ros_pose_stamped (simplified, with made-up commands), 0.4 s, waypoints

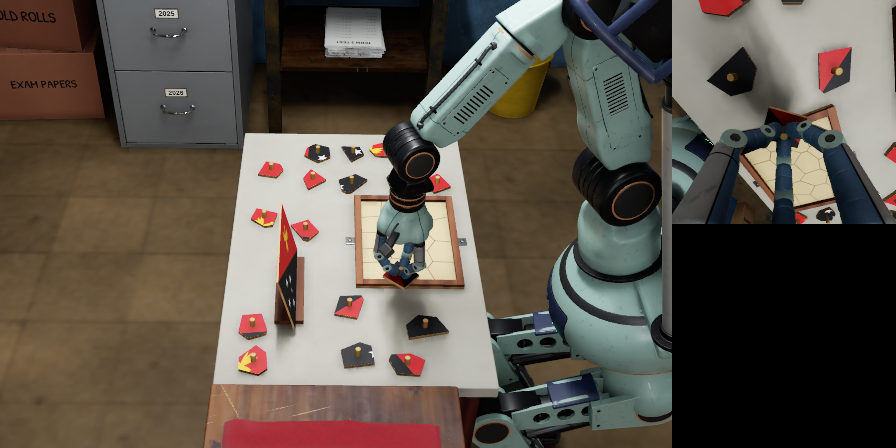R 359 94 67, 0 1 -100, 60 -80 0, 4, tips 0 -10 146, 9 5 146, -9 5 146. Base. Camera 486 1253 1178, -1 -75 -66, -100 0 1
pose: {position: {x: 0.3589, y: 0.0944, z: 0.0675}, orientation: {x: -0.949, y: -0.315, z: -0.001, w: 0.003}}
gripper: {position: 0.0039}
thumb: {thumb_x: 0.0000, thumb_y: -0.0102, thumb_z: 0.1462}
index: {index_x: 0.0088, index_y: 0.0048, index_z: 0.1463}
middle: {middle_x: -0.0085, middle_y: 0.0046, middle_z: 0.1463}
base: {forward: 0.0000, left: 0.0000, turn_left: 0.000}

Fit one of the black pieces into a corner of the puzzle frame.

pose: {position: {x: 0.3879, y: 0.0548, z: 0.0675}, orientation: {x: -1.000, y: -0.015, z: -0.003, w: -0.001}}
gripper: {position: 0.0000}
thumb: {thumb_x: 0.0000, thumb_y: 0.0020, thumb_z: 0.1397}
index: {index_x: -0.0076, index_y: -0.0039, index_z: 0.1361}
middle: {middle_x: 0.0069, middle_y: -0.0040, middle_z: 0.1360}
base: {forward: -0.0002, left: 0.0002, turn_left: 0.000}
